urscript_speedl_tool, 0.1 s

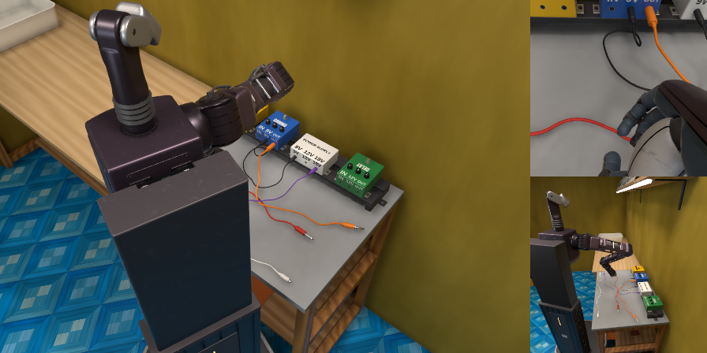R -177 1050 1033, -44 85 28, 88 35 31, 10, tips 15 24 90, 14 55 92, 5 37 62, -8 34 55, -18 33 50. Base. Camera 1136, 0 73 68, 100 0 0

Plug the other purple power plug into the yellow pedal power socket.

speedl(in_tool([0.086, -0.201, 0.156, -0.03, -0.24, -0.96]), a=5)
rq_move(224)
set_thumb([0.000, 0.000, 0.000])
set_index([0.000, 0.000, 0.000])
set_middle([0.000, 0.000, 0.000])
set_ring([0.000, 0.000, 0.000])
set_little([0.000, 0.000, 0.000])
set_base([0.000, 0.000, 0.00])
